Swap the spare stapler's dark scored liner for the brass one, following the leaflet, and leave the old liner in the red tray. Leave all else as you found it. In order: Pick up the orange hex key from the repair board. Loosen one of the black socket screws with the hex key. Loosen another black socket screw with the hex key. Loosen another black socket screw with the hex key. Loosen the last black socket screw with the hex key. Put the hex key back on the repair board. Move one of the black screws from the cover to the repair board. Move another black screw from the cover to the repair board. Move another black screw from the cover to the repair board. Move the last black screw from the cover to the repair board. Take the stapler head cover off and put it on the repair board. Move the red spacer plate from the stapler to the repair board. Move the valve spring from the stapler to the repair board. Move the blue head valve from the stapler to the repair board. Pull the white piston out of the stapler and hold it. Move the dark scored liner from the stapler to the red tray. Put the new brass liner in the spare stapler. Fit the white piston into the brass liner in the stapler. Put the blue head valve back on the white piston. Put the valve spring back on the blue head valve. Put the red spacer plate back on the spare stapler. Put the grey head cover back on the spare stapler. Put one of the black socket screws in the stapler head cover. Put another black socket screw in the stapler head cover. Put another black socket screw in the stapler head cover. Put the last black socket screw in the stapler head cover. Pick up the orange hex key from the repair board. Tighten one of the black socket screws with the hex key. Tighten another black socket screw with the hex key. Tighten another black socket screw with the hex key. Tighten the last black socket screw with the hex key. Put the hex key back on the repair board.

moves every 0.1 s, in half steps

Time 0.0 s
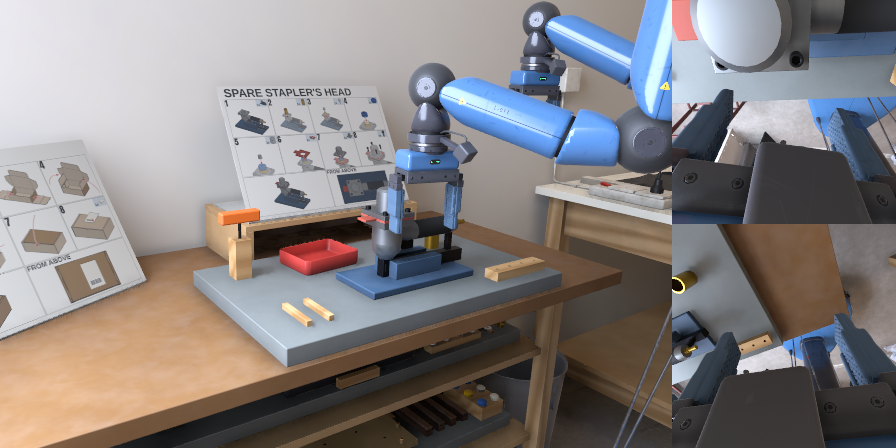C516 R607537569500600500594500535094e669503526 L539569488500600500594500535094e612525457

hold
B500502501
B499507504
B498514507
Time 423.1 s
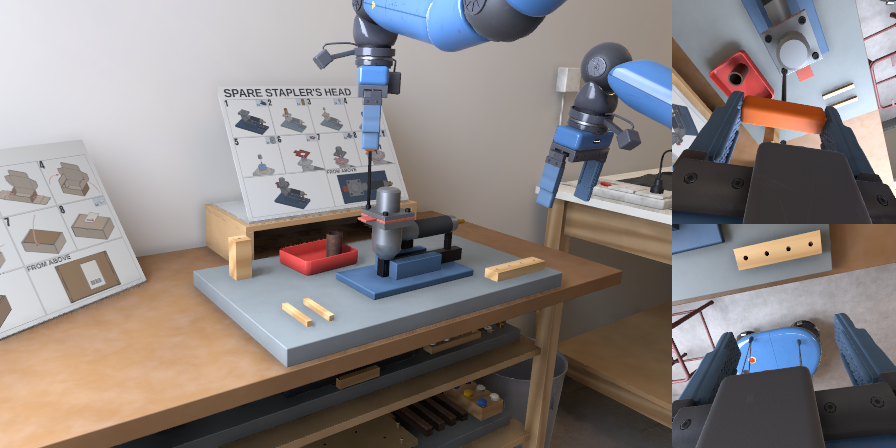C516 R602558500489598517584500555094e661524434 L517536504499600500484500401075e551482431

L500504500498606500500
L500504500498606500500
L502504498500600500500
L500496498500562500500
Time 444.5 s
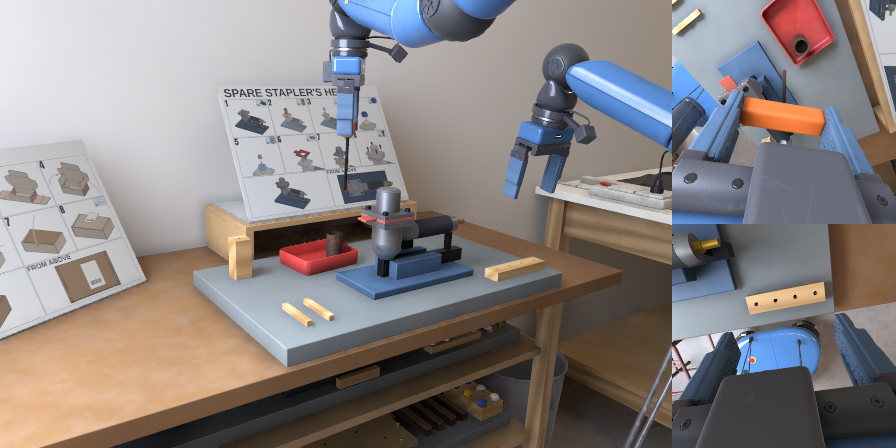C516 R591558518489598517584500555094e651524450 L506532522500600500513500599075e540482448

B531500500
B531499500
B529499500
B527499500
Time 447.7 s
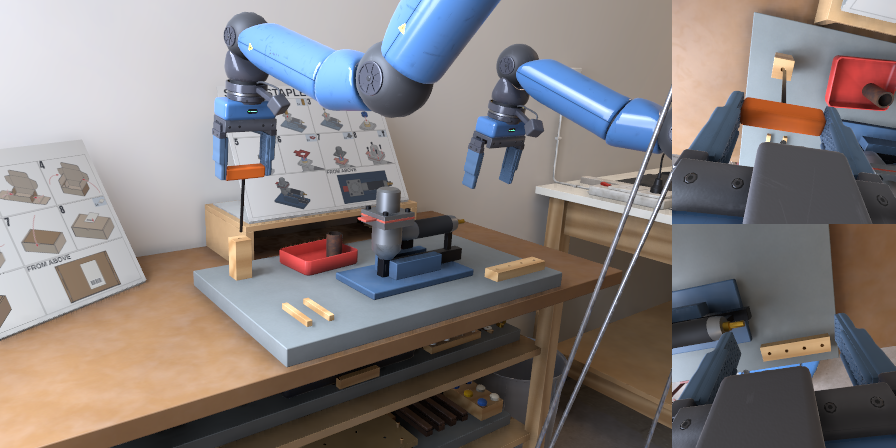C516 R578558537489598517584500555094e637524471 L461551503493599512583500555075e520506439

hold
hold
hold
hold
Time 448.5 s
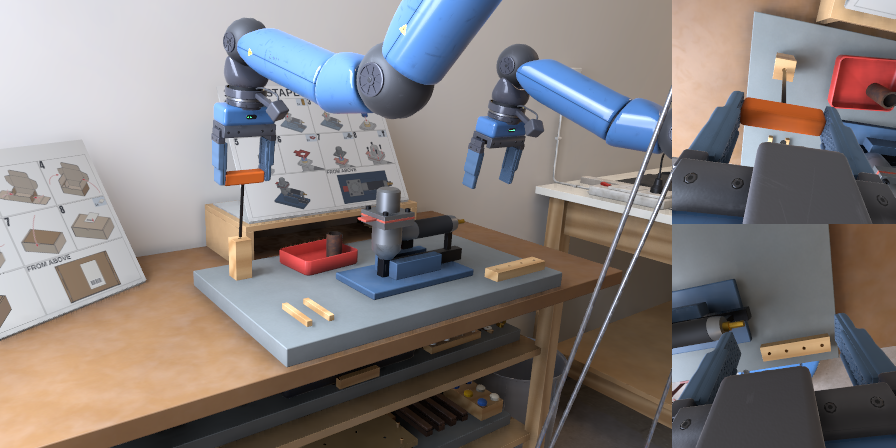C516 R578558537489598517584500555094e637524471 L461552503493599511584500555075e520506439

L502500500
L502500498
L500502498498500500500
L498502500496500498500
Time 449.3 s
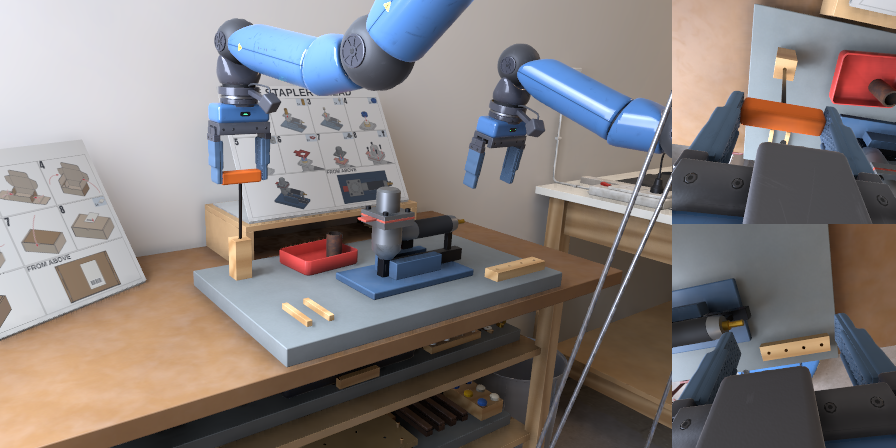C516 R578558537489598517584500555094e637524471 L459553506500600500584500554075e514498446

L493508509
L498508502
hold
hold
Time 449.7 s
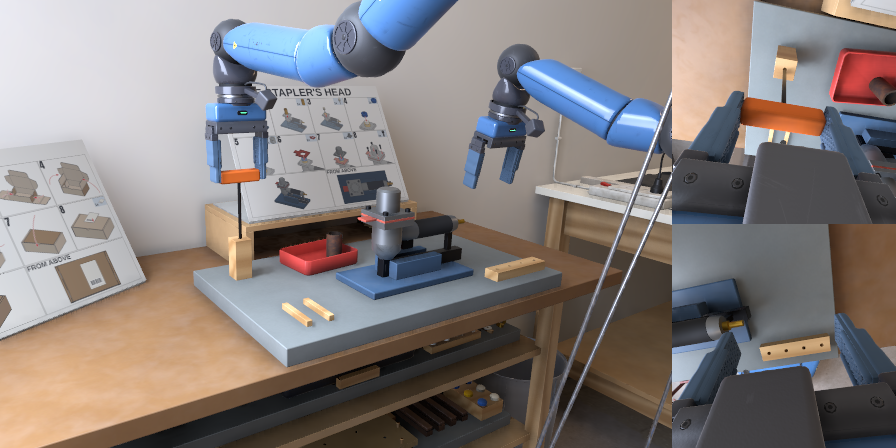C516 R578558537489598517584500555094e637524471 L459553506501600498584500554075e512494449

L500500502
L500494500
L504486496509498505500
L509480487515498510500
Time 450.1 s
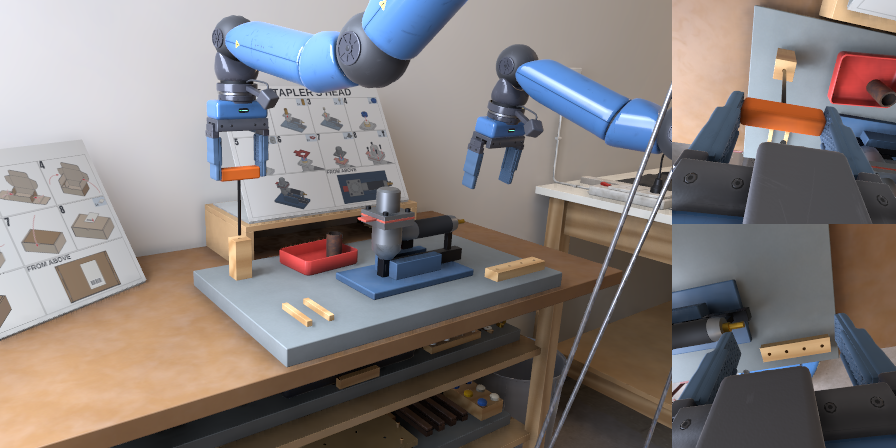C516 R578558537489598517584500555094e637524471 L459551506498600502583500555075e514497447

L512480483517500510500
L510482483515500510500
L507490489509500507500
hold
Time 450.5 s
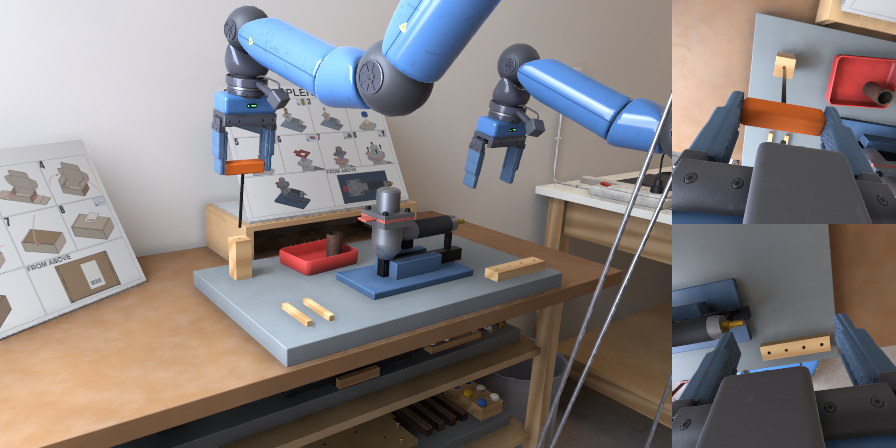C516 R578558537489598517584500555094e637524471 L461548503492599512584500555075e520505439

L498502502
hold
hold
hold
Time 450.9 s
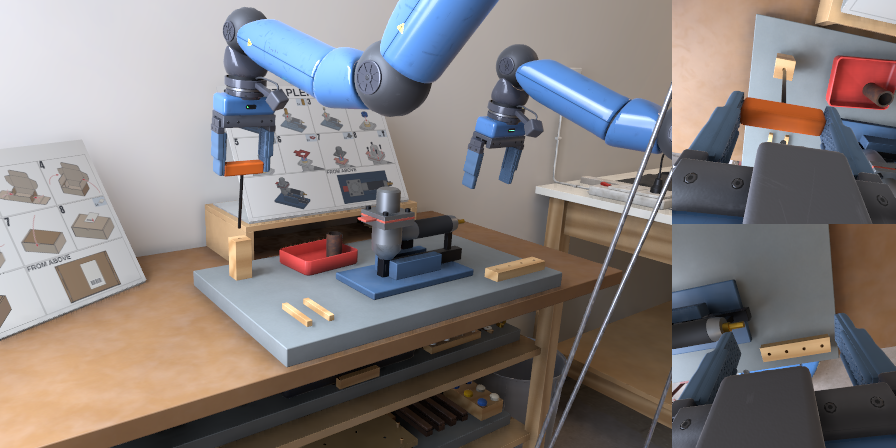C516 R578558537489598517584500555094e637524471 L461548503492599511584500555075e520505439

L502510498
L500524500
L500522500
L500512500
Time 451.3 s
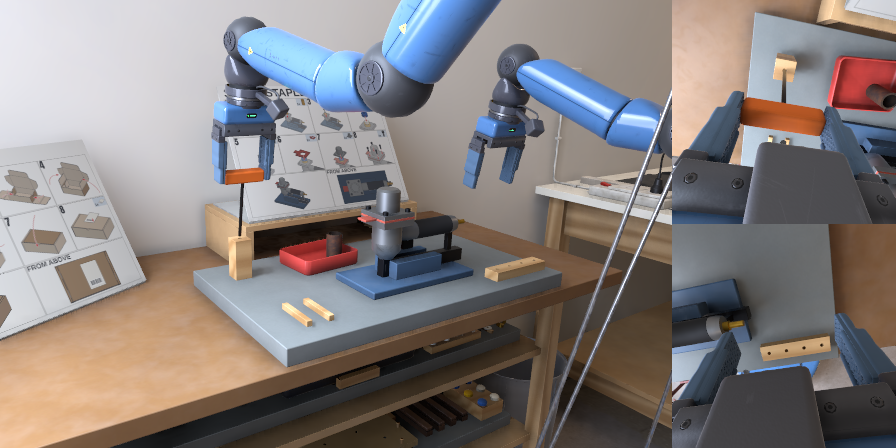C516 R578558537489598517584500555094e637524471 L461552503492599511584500555075e520506439

L500506500
L500502500
L502500498
L502500496
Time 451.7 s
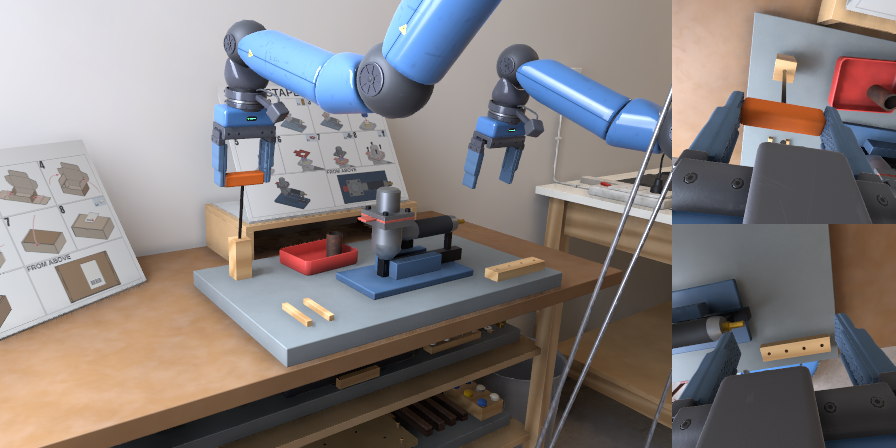C516 R578558537489598517584500555094e637524471 L461553503492599511584500555075e520506439

L502502498500500498500
L498502502496500496500
L495504509489500493500
L491504513485500492500
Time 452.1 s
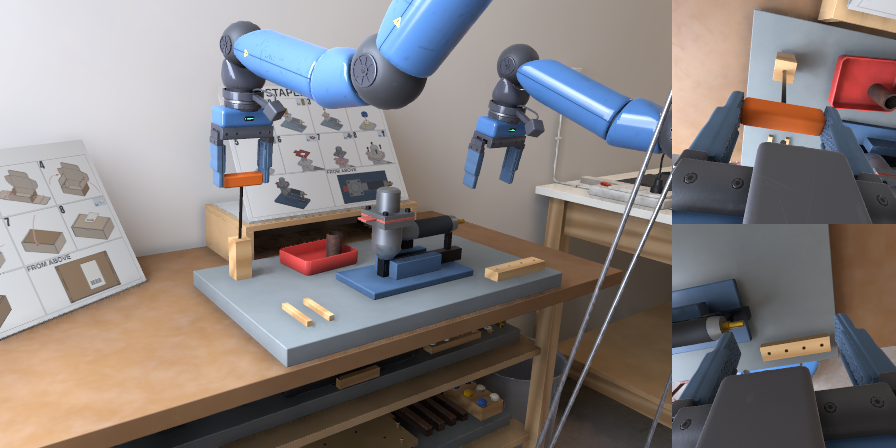C516 R578558537489598517584500555094e637524471 L460554504496600507584500555075e518503441

L492504515485500490500
L491502513485500490500
L495498507
L500498502498500498500
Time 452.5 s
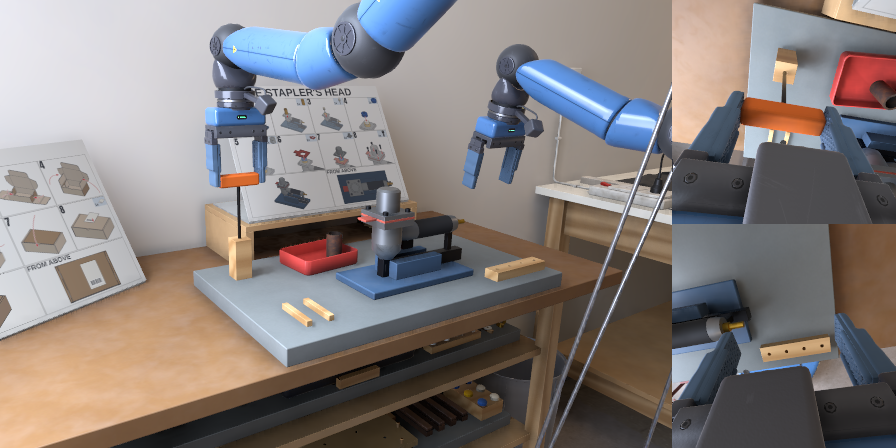C516 R578558537489598517584500555094e637524471 L459555507501600498584500555075e512494449

L502498500
hold
L500502500
L500524500
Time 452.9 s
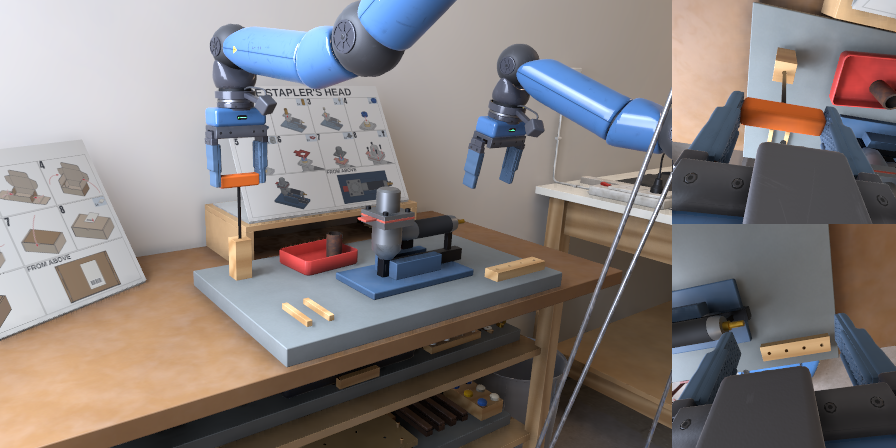C516 R578558537489598517584500555094e637524471 L459555507502600498584500555075e512494449

L500546500
L500558498
L500558498
L500546500
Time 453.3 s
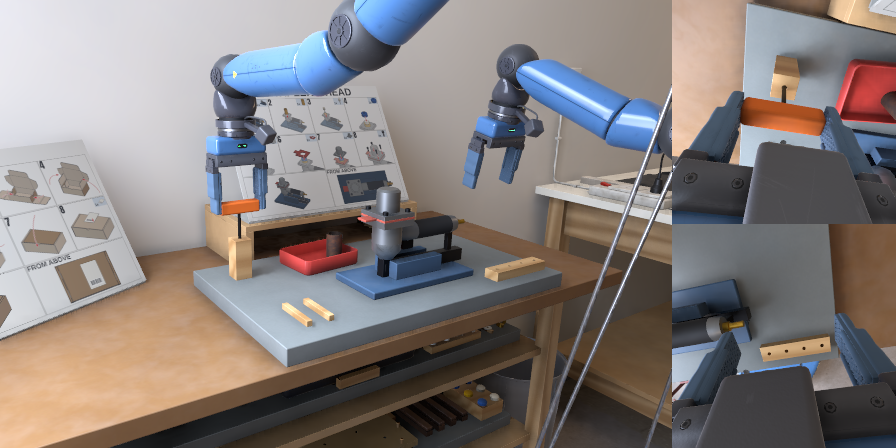C516 R578558537489598517584500555094e637524471 L459568507502600498584500555075e511492450

L500532500500500500519
L502516500
hold
hold
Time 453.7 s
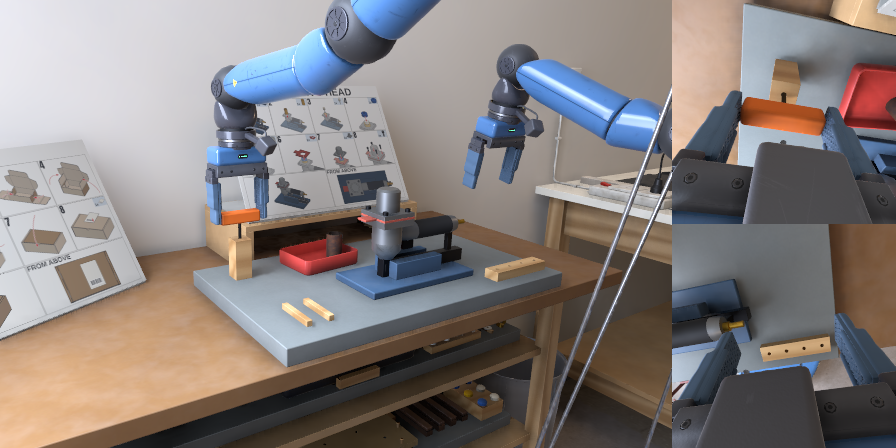C516 R578558537489598517584500555094e637524471 L459571507502600498584500555086e510489451

hold
hold
hold
L500490500
L500478500
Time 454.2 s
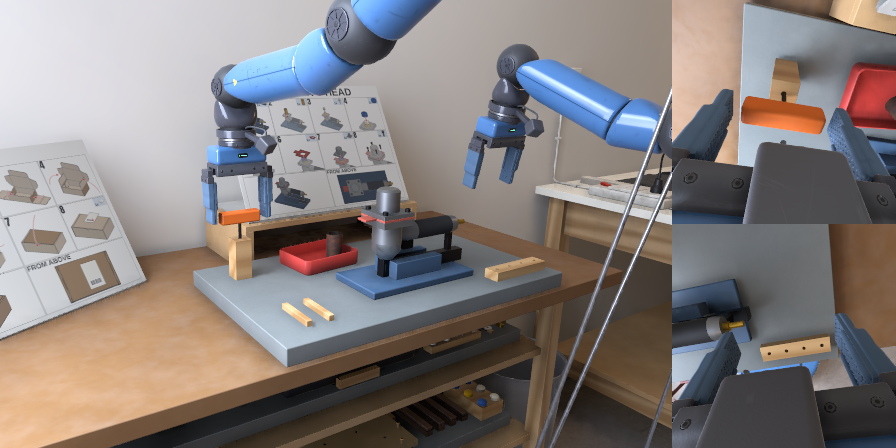C516 R578558537489598517584500555094e637524471 L459570507502600498584500555094e510490451

L500468498
L500462496
L499466486
L493474473502500502500
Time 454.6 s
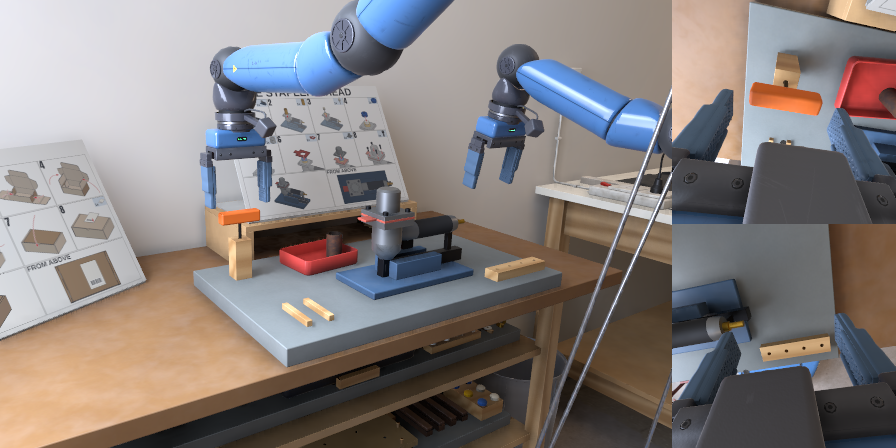C516 R578558537489598517584500555094e637524471 L459563505502600498584500555094e512494448

L489480455
L486482443
L486486447502500500500
L489492457502500502500
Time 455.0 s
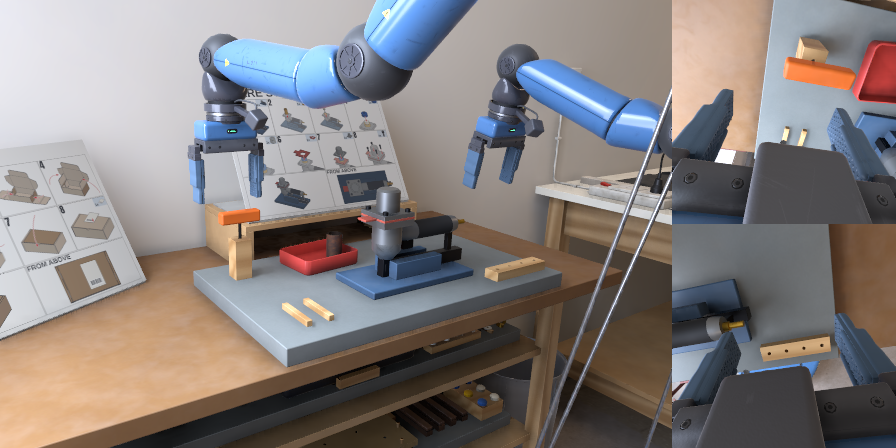C516 R578558537489598517584500555094e637524471 L456559495501600500584499555094e514501440

L495496476
hold
hold
hold
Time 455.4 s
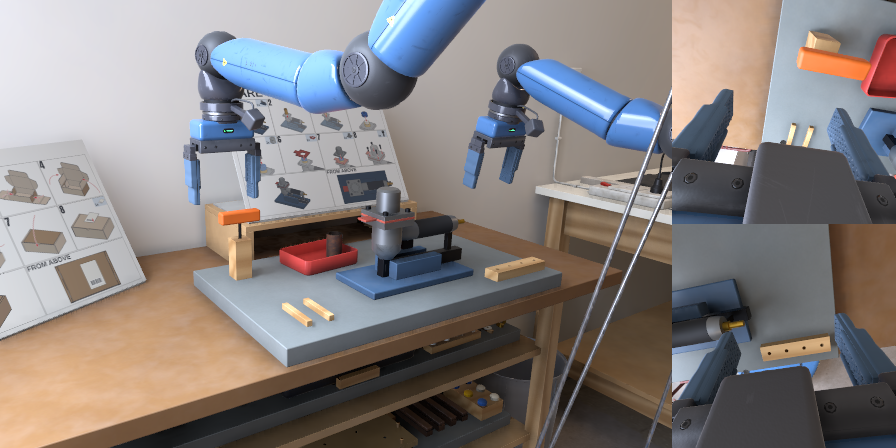C516 R578558537489598517584500555094e637524471 L455558492500600500584500555094e515503438

hold
hold
hold
hold
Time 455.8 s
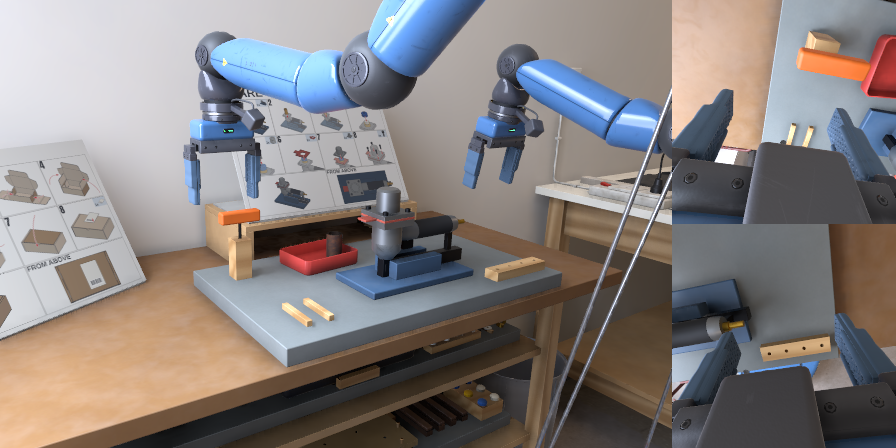C516 R578558537489598517584500555094e637524471 L455558492500600500584500555094e515503438

hold
hold
hold
hold
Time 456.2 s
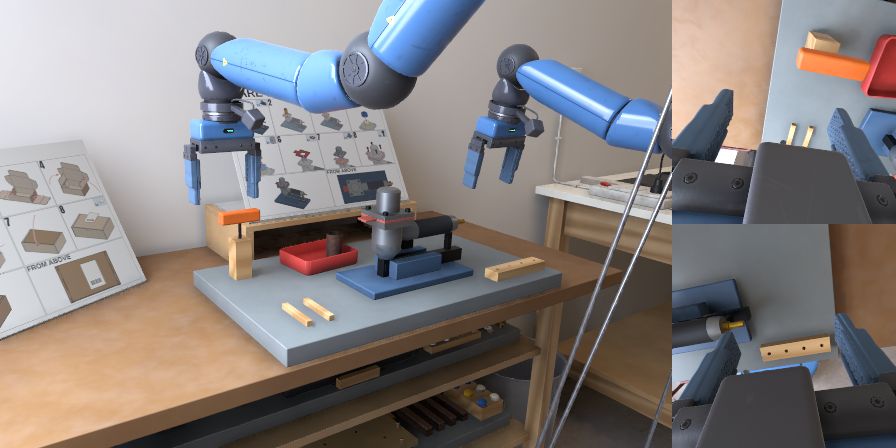C516 R578558537489598517584500555094e637524471 L455558492500600500584500555094e515503438

hold
hold
hold
hold
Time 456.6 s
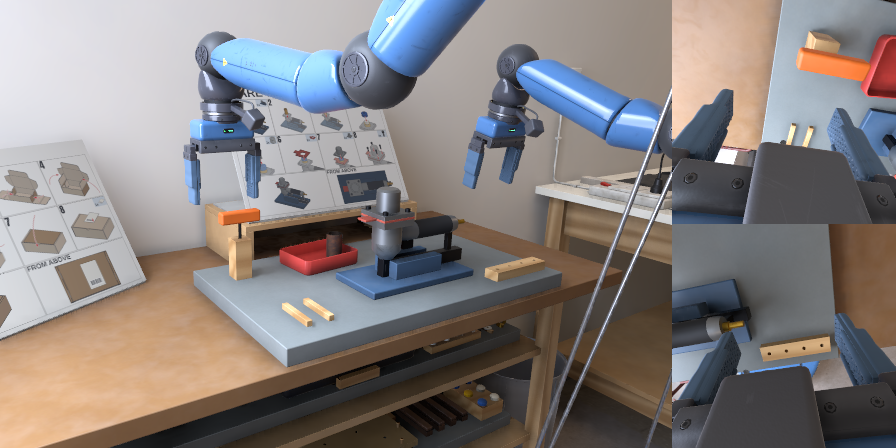C516 R578558537489598517584500555094e637524471 L455558492500600500584500555094e515503438

done
